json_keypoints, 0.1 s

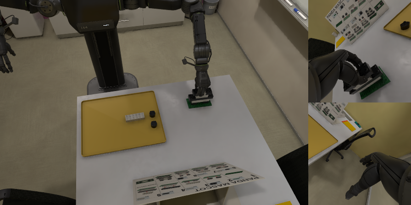R 408 -352 1058, 0 0 -100, 100 0 0, 81, tips 13 -10 103, 18 89 104, 3 90 105, -11 90 102, -24 88 86. L 563 458 855, 0 -2 -100, -100 2 0, 26, tips 13 -19 104, 20 -58 105, 6 -58 105, -8 -36 47, -18 -35 43. Base. Camera 1183 98 1709, -57 12 -81, 20 98 1
{"right": {"points": [408.3, -352.3, 1177.6, 357.8, -352.2, 1057.7, 458.4, -352.2, 1057.5], "thumb": [12.6, -10.4, 103.3], "index": [17.7, 89.0, 104.3], "middle": [3.3, 89.6, 105.3], "ring": [-10.5, 89.9, 102.2], "little": [-23.7, 87.9, 85.7]}, "left": {"points": [563.2, 460.2, 975.1, 539.8, 458.8, 855.1, 586.3, 457.8, 855.1], "thumb": [12.7, -19.1, 104.5], "index": [20.2, -58.1, 104.8], "middle": [5.8, -58.2, 105.4], "ring": [-8.2, -35.8, 47.3], "little": [-18.2, -34.8, 43.1]}, "base": [0.0, 0.0, 0.000]}

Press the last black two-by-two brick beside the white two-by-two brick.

{"right": {"points": [408.4, -352.3, 1177.4, 357.8, -352.4, 1057.6, 458.4, -352.4, 1057.3], "thumb": [12.5, -10.3, 103.3], "index": [17.8, 89.0, 104.3], "ring": [-10.6, 89.9, 102.2]}, "left": {"points": [563.2, 465.8, 966.5, 547.0, 458.9, 846.7, 579.0, 458.2, 846.7], "thumb": [13.9, -37.3, 100.0], "index": [19.0, -49.0, 102.3], "middle": [5.3, -49.8, 102.9], "ring": [-8.3, -36.0, 47.2], "little": [-18.0, -34.9, 43.1]}, "base": [-0.1, 0.1, 0.000]}
